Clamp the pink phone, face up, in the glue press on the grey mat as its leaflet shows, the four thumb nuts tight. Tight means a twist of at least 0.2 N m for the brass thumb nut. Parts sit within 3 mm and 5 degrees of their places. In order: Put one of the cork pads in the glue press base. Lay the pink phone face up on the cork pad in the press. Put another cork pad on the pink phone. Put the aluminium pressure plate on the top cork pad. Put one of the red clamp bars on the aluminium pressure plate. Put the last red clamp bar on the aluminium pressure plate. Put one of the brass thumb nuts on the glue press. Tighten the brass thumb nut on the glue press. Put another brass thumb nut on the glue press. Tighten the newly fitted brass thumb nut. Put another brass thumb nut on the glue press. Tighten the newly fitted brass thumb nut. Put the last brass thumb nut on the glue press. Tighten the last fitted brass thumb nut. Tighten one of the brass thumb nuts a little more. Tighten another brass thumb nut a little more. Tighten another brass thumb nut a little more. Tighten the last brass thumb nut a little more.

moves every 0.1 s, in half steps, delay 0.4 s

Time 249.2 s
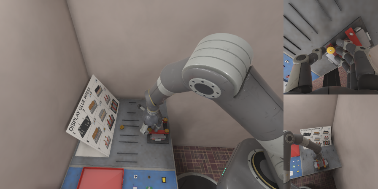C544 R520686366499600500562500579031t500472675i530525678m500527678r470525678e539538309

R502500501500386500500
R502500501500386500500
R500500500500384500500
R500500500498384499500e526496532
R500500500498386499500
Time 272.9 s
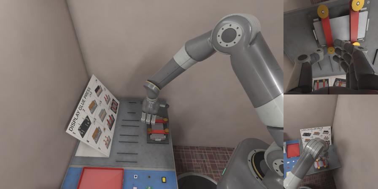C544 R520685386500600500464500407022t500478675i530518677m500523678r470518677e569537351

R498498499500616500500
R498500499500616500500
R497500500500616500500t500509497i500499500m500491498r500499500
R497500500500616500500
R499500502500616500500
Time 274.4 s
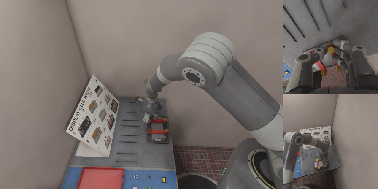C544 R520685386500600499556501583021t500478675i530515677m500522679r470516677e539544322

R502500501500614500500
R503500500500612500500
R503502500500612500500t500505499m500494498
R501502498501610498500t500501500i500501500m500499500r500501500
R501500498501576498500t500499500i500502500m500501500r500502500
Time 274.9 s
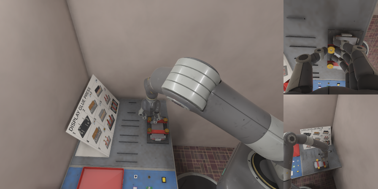C544 R520685386500600500599500485021t500479675i530515677m500523679r470516677e530553311

R501500498500488500500t500497500i500504500m500503500r500504500e500500500
R503502500500416500500t500496499i500505500m500504499r500505500
R502500501500390500500t500495499i500507500m500504499r500507500
R500500500500388500500t500495500i500507501m500502499r500507501
R498498499500388500500t500497500
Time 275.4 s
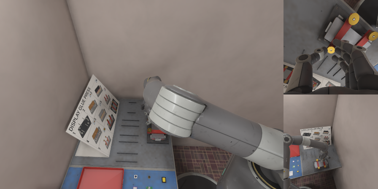C544 R520685386500600501544501410023t500477676i530515677m500524680r470516677e523563302

R500498500500388500500t500499501i500504501m500499500r500503501
R500498500500388500500m500499500
R500500500498386499500r500501500
R500500500498384499500
R500500500500384500500r500501500
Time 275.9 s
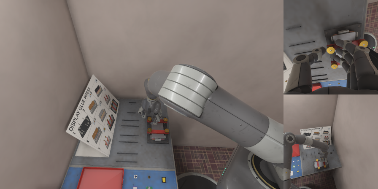C544 R520685386500600500599500484032t500472675i530524677m500527678r470524677e530553310

R500498500500384500500
R500498500500384500500
R500500500499384502500
R502500501499384502500e533486536
R502500501500386500500
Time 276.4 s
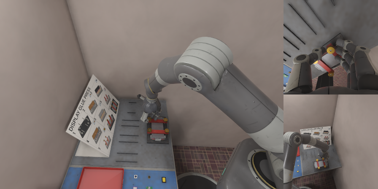C544 R520685386500600500558500581032t500471676i530526678m500526678r470526678e539544322

R498500499500386500500
R500500500500384500500
R502498501498384499500
R500498500500384500500
R500500500500384500500
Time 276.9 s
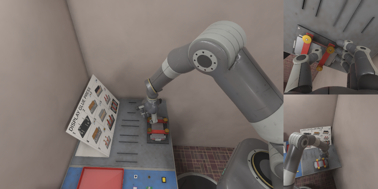C544 R520685386500600500452500588032t500471676i530526678m500526678r470526678e549539332

R503502500500384500500
R500500500500386500500
R500500500500386500500
R500500500500384500500t500505499i500496500m500495499r500496500
R500500500500384500500t500506499
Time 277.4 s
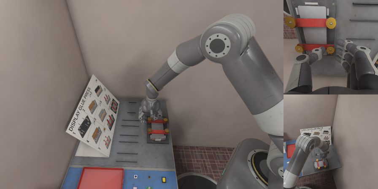C544 R520685386500600500400500495032t500471676i530526678m500526678r470526678e559537342

R500500500500394500500t500506500i500496500m500495500r500496500
R500500500500434500500t500505500i500496500m500496500r500496500
Rt500499500i500496500m500501500r500496500
R500500500500498500500t500502499i500499500m500498499r500499500
Rt500506497i500499499m500496498r500499499
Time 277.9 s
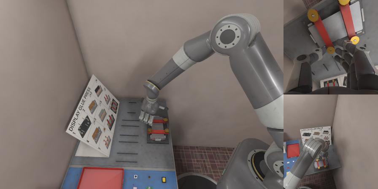C544 R520685386500600501461500408026t500474676i530523678m500523678r470524678e569537351

R500500500500510500500t500510497i500498499m500494499r500498499e491498493
R500500500500550500500t500509497m500495498
R500500497500594500500m500493498
R500500497500614500500i500498500r500498500
R500500497500618500500
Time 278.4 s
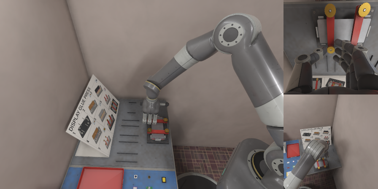C544 R520685386500600501490501400023t500477675i530520678m500523678r470520678e571538353

R500500497500618500500
R500500497500616500500t500508498
R498500499499616502500m500492498
R498500499499616502500e461504465
R498500499500618500500i500499499
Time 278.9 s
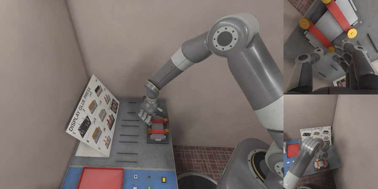C544 R521685386500600501420500440021t500478675i530517677m500523678r470517677e564537347

R497500500500616500500m500491498r500499500
R497500500500616500500
R497500500500616500500
R497502500500616500500
R499502502500616500500t500509497
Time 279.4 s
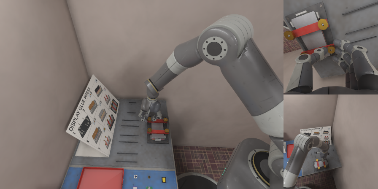C544 R521685386500600500411500546021t500479675i530516677m500523678r470517677e554537337

R500502503501616498500
R500502503501616498500
R500502503500616500500
R502502501500616500500
R502502501501616498500
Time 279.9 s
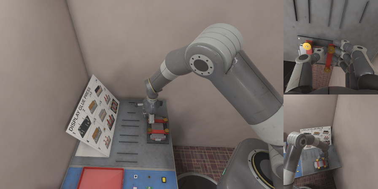C544 R520685386500600499503501600021t500478676i530515676m500523678r470516677e545540328

R502502501501616498500e461540452
R502502501501614498500
R504502501500612500500
R504502501500610500500
R503502500501610498500t500507498m500492498
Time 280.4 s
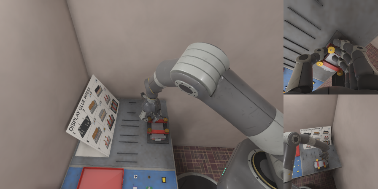C544 R520685386500600499592501540021t500479675i530515676m500523679r470516677e535547317

R503502500501610498500t500503499m500497499
R503502500500608500500t500499500m500501500
R503502500500544500500t500498500i500502500m500502500r500502500
R501502498498452499500t500497500i500504500m500503500r500504500
R503502500498400499500t500496500i500505500m500504500r500505500
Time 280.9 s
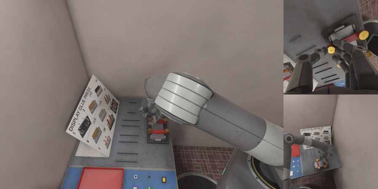C544 R520685386500600500579501438021t500479676i530515676m500523679r470516677e526559305

R502500501500388500500t500496500i500506501m500502500r500507501
R500498500500388500500t500496500i500506502r500506501e524460531
R498498499500390500500i500505502m500499500r500505501
R500500500500388500500t500499500m500499499
R502500501500386500500i500502500
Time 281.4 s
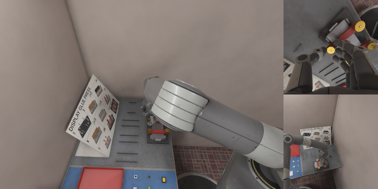C544 R520686386500600500575500434028t500475676i530519676m500526679r470519677e526559305

R500498500500384500500r500501500
R500498500500384500500i500501500
R501500498500384500500
R500500500498384499500
R500498500498384499500
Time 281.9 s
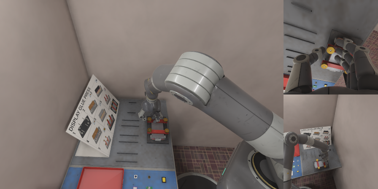C544 R520686386500600500594500535031t500471676i530525678m500526678r470525678e534549315

R500500500499386502500
R502500501499386502500
R502500501500384500500
R500498500500384500500e530492530
R501500498498386499500
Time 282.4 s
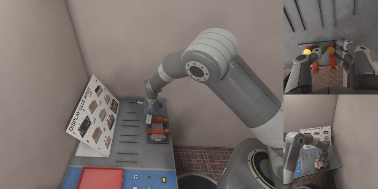C544 R520686386500600500508500600031t500471676i530526678m500526678r470526678e544541327

R500500500500386500500
R499500502500384500500
R500500500500384500500
R500500500500384500500
R501500498500386500500
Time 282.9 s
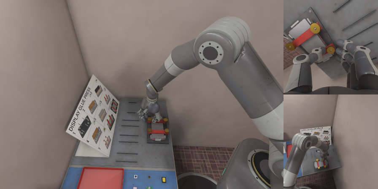C544 R520686386500600500414500551031t500471676i530526678m500526678r470526678e554538337

R500500500498386499500
R500500500498384499500t500505500i500495500m500495500r500495500
R500500500500384500500
R500500500500408500500t500505500
R500500500500454500500t500505500i500495500m500495500r500495500
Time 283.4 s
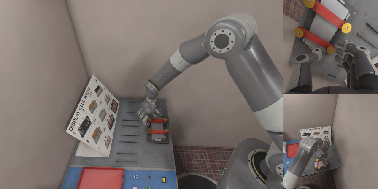C544 R520686386500600500417500445031t500471676i530526678m500526678r470526678e563537346

R500500500t500503499i500499500m500498500r500499500
Rt500506497i500498499m500496498r500498499
Rt500509497i500498499m500495498r500498499
R501500498500524500500t500509497i500498499r500498499e490496490
R501500498499570502500t500509497i500497499m500493498r500497499
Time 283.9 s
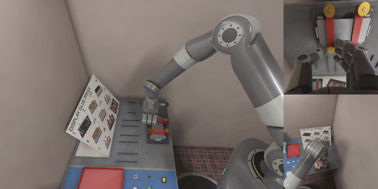C544 R520685386501600500490500401024t500476676i530520678m500523678r470521678e571538353

R500500497500604500500m500492498
R500500497500616500500
R500500497500618500500
R500500497500618500500e462498463
R498500499500618500500
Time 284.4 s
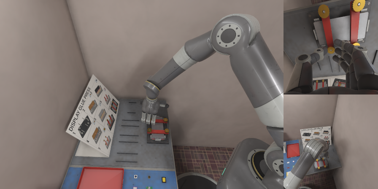C544 R520686386500600500466500406022t500478675i530518677m500523678r470518677e569538351

R498498499500618500500
R498500499500618500500
R498500499500616500500
R498498499500616500500
R497500500502616501500e459510458
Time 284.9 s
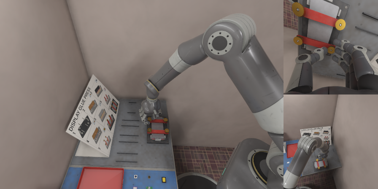C544 R521686386500600500401500489022t500478675i530516676m500523678r470516676e560537342

R499500502502616501500m500491497
R499498502500616500500
R499500502500616500500
R499500502501616498500
R502500501501616498500
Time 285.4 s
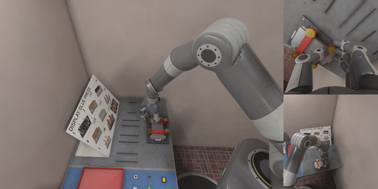C544 R521686386500600500448500585022t500478675i530516676m500523678r470516676e550538333

R500500503500616500500
R502500501500616500500
R502500501501616498500
R502500501501616498500
R503500500500616500500
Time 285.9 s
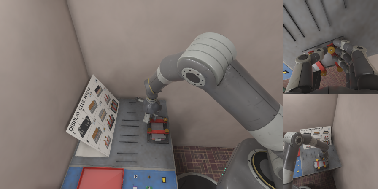C544 R520686386500600500554500584022t500478675i530516676m500523678r470516676e539544322

R503500500500614500500e466546459
R503500500500612500500t500508498
R503500500501610498500t500505499m500495499
R503500500501610498500t500501500m500499500
R503500500500582500500t500499500i500501500m500501500r500501500
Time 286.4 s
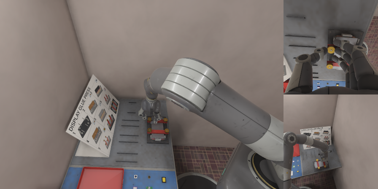C544 R520686386500600500599500487022t500478675i530516676m500523678r470516676e530553311

R501502498500498500500t500497500i500503500m500503500r500503500
R501502498498422499500t500496500i500505500m500504500r500505500
R503502500498392499500t500496500
R500500500500388500500m500501500
R500498500500388500500
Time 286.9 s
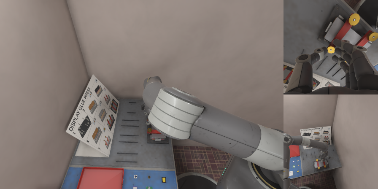C544 R520685386500600501544501410022t500478676i530516676m500523678r470516676e523565302

R500498500500388500500i500503501r500503501
R500500500500388500500t500499500i500504501r500504501
R500500500500386500500i500504501r500504501
R500498500500384500500i500503501r500503501e532470537
R500498500500384500500
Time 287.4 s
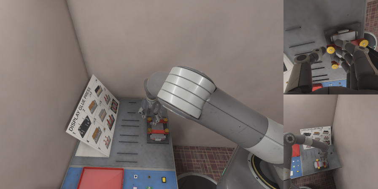C544 R520686386500600500598500481030t500473676i530521676m500527678r470521676e529554310

R500500500498384499500
R500500500498384499500
R500498500499384502500
R501498498499384502500
R502500501500384500500
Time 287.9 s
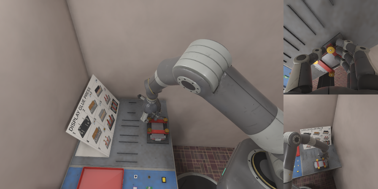C544 R520686386500600501560499580031t500472676i530525678m500527678r470525678e538544320

R500500500500384500500t500504500i500497500m500496500r500497500
R500500500500384500500t500505500i500495500m500494500r500495500
R502500501500386500500t500505500
R500500500500386500500t500505500i500495500m500494500r500495500e530496530
R500500500498396499500t500502499i500500499m500498499r500500499
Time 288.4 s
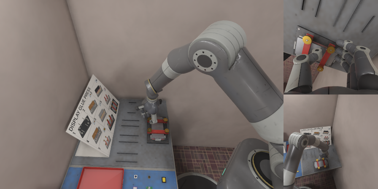C544 R520686386500600500454500589031t500472676i530525678m500527678r470525678e549539332

R500500500498474499500t500505498i500499499m500496498r500499499
R500500500500566500500t500509497i500498499m500495498r500498499
R498500499500608500500m500494498
R498500499500618500500t500509497i500497499m500493498r500497499
R500500500500618500500m500492498r500497500
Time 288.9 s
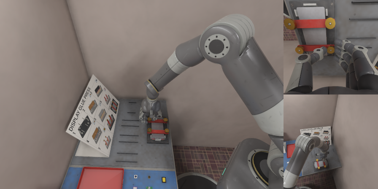C544 R520685386500600500400500501023t500476676i530520678m500522679r470520678e558537341

R500500500500616500500i500498500
R499500502500616500500
R499500502503616500500e459518455
R499500502503616500500i500499500m500491498
R500500500500616500500
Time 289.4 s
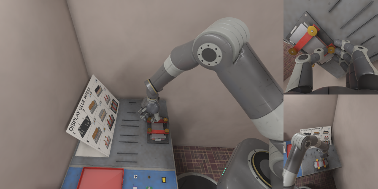C544 R521686386500600500438500579021t500478675i530517676m500523678r470517677e551538334

R500500503500616500500t500509497m500491497
R502500501500616500500i500499500r500499500
R502500501501616498500m500491497e460534454
R502500501501616498500
R502500501500616500500
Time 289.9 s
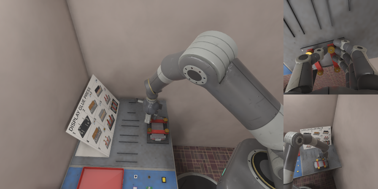C544 R520685386500600500544500590021t500479675i530516677m500523679r470516677e540543323

R503500500500616500500
R503502500501614498500
R503502500501612498500
R503500500500610500500
R503500500500608500500
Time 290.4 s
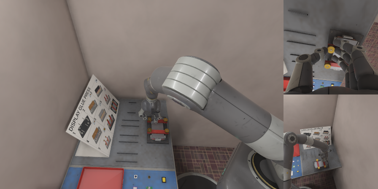C544 R520685386500600500600500499020t500479675i530515677m500522679r470515677e530552312

R501502498500576500500e483538477
R501502498500532500500
hold
hold
R500482500t500505499m500493498
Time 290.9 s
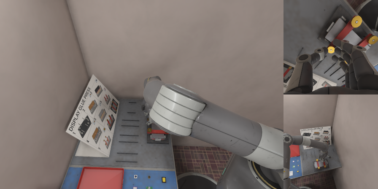C544 R520685386500600500546500411020t500479675i530515677m500522679r470515677e523564302

R499462502t500501500m500498500
R499454502t500497501i500501500m500504501r500501500
R502460501t500487501i500511501m500513501r500512501
R500476500t500486501i500514501r500515501
Ri500513501
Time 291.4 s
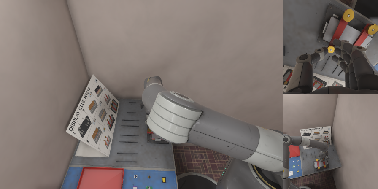C544 R520684386500600500533500406015t500482674i530515677m500520678r470515677e522565300

hold
Rt500497500
Rt500498500i500502500m500501500r500502500
Rt500490503i500513503m500509502r500513503
Rt500473506i500545503m500528504r500545503
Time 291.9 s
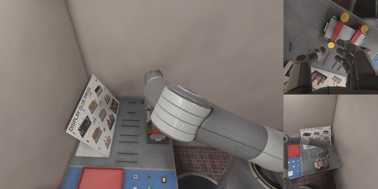C544 R520676386500600500533500406036t500470676i530527678m500529679r470528678e524560299

Rt500453503i500566495m500547502r500566495
Rt500449498i500570483m500548498r500570483
Rt500464496i500548481m500534495r500547481
Rt500482496i500525486m500517496r500524486
Rt500489496i500514490r500514490
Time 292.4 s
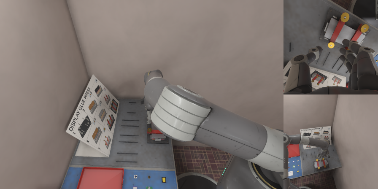C544 R520676386500600500533500406070t500453680i530557683m500547682r470557683e524560299

Rt500494497i500510492
R500500500500496500500t500500498m500496499r500508494
R500500497500478500500t500511499m500488500
R499500494500456500500
R500502493500432500500t500511500m500489500
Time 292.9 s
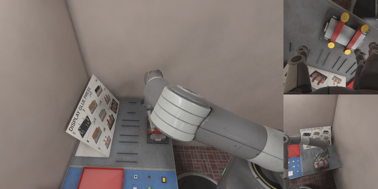C544 R520676386500600500533500406152t500410677i530619661m500590678r470619661e524560299

R500502490500412500500t500508500m500489500
R501502488500404500500t500507500m500489500
R500502487500400500500t500506500m500489500
R500502487500400500500t500506500m500489500
R500500487500400500500t500507500m500489500
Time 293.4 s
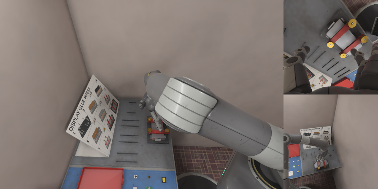C544 R520676385500600500569500427131t500421676i530624657m500576679r470624657e526556301

R501500488500400500500t500508499m500489499
R501502488500400500500t500509499m500489499
R500502487500400500500t500509499m500488498
R499502489500400500500t500509500m500488493
R500502487500400500500t500509500m500487487
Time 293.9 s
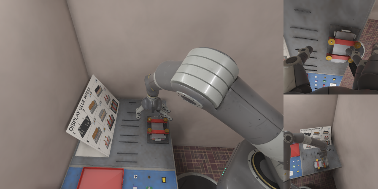C544 R520677382500600500599500516105t500430677i530624657m500559678r470624657e534544307

R500502487498400499500t500510500m500487485
R501500488500400500500t500509500m500489489e526484522
R501502488500400500500t500510496m500490495e526484522
R500502487500400500500t500512489m500498498
R499502489500400500500t500512486m500496500
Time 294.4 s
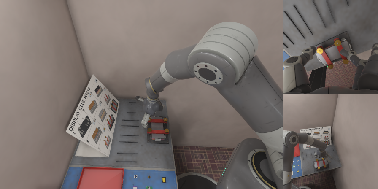C544 R520678378500600500541500591073t500442676i530624657m500539668r470624657e543536316

R501502488500402500500t500513486m500498500
R501502488498402499500t500510491
R500502487500400500500t500508495
R500502487500400500500t500505500
R501502488500400500500t500496504i500498502m500494498r500498502
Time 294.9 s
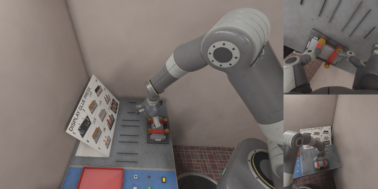C544 R520678375500600500447499585045t500460665i530624657m500529660r470624657e551531323

R501502488500400500500t500494503i500501500m500499500r500501500
R500502487500400500500t500502499
R499502489498402499500t500505498
R499502489498402499500t500506498
R500504490500400500500m500501500
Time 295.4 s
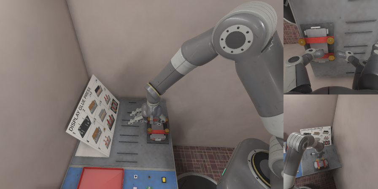C544 R520679372500600500400500504034t500467660i530624658m500525660r470624658e559528331

R501504488500400500500e520502520
R500502487500402500500e518502519
R499504489500412500500e517504521
R500510493500426500500e511508521
R502524494499450502500e500516520
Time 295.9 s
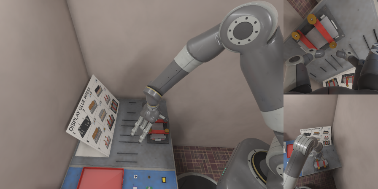C544 R520680368500600500441500419032t500471658i530624658m500526660r470624658e566528338

R499534494499472502500e489522517
R500532497500490500500e487520513
R500522500
R502514501
R500508500500500500500t500504500m500496500
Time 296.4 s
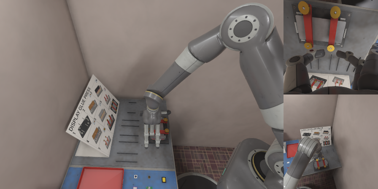C544 R520683366500600500506500400032t500471658i530624658m500526660r470624658e569530343

Rm500495500
Rt500504500m500495500
R500500500t500504500m500495500
Rm500495500
Rt500503500m500495500
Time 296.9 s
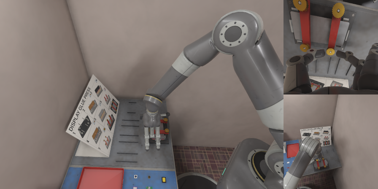C544 R520688366500600500508500400029t500472658i530624658m500525660r470624658e566534346

Rt500504499m500495500
Rt500504499m500500499
Rt500502498m500495497r500500499
Rt500507495i500497502m500487493r500497503
Rt500511493i500493506m500479488r500494505
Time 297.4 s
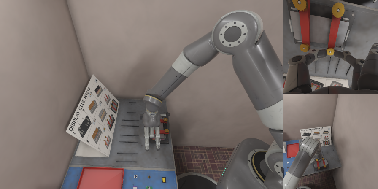C544 R520688366500600500508500400018t500477659i530624658m500519661r470624658e566534346

Rt500512493i500491507m500478488r500492506
Rt500513492i500493506m500477487r500491507
Ri500494504r500492506
Ri500497502r500492505
Ri500497502r500494504
Ri500495503r500495503
